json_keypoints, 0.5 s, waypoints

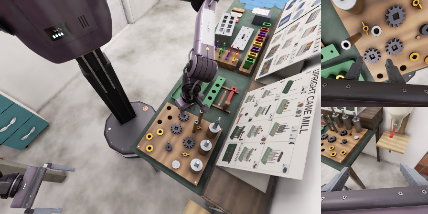R 462 -284 213, 47 67 -57, 82 -57 0, 110. L 421 264 121, 0 0 -100, -5 -100 0, 50. Base. Camera 680 18 766, -47 20 -86, 53 84 -9
{"right": {"points": [405.9, -364.3, 282.1, 408.8, -246.5, 213.3, 515.5, -320.8, 213.4]}, "left": {"points": [421.4, 263.3, 241.2, 419.5, 228.9, 121.1, 422.9, 298.4, 121.3]}, "base": [0.0, 0.0, 0.000]}

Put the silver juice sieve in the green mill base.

{"right": {"points": [405.8, -365.3, 281.9, 408.7, -247.5, 213.1, 515.5, -321.7, 213.3]}, "left": {"points": [488.4, 134.0, 259.5, 492.1, 100.3, 139.2, 483.3, 169.3, 139.8]}, "base": [0.1, -0.2, 0.000]}
